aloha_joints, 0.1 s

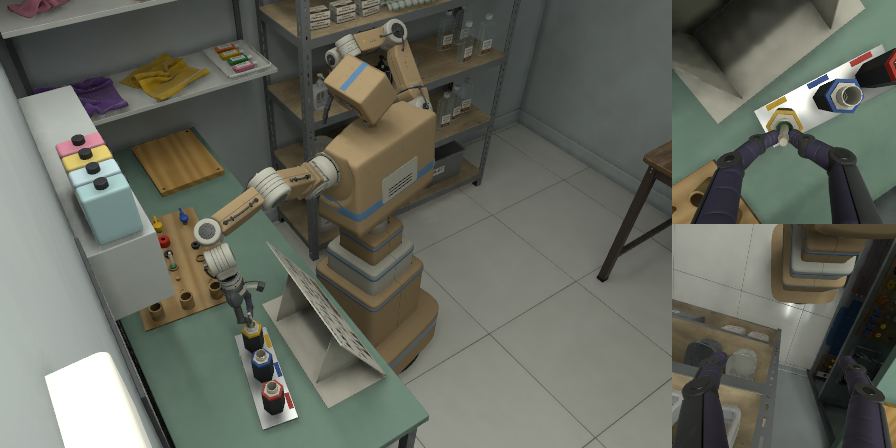R joints 144 18 -97 108 -84 48 90, 314 -146 238, 0 0 -100, 0 100 0, 126, tips 0 -74 146, 0 74 147. L joints 34 133 -92 64 -74 51 -28, -128 697 145, -16 -13 -98, -63 78 0, 6, tips 0 11 145, 0 -11 146. Torso joints 348. Base. Camera -976 1237 1400, 50 -53 -68, -73 -68 -1
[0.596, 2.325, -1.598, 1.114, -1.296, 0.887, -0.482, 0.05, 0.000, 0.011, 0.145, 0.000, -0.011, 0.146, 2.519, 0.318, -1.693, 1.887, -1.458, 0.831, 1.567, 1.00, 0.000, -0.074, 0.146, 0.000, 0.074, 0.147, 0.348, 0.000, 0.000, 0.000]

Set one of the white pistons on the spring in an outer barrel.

[0.607, 2.323, -1.600, 1.120, -1.293, 0.873, -0.474, 0.00, 0.000, -0.003, 0.138, 0.000, 0.012, 0.135, 2.519, 0.318, -1.692, 1.888, -1.458, 0.831, 1.567, 1.00, 0.000, -0.074, 0.146, 0.000, 0.074, 0.147, 0.348, 0.000, 0.000, 0.000]
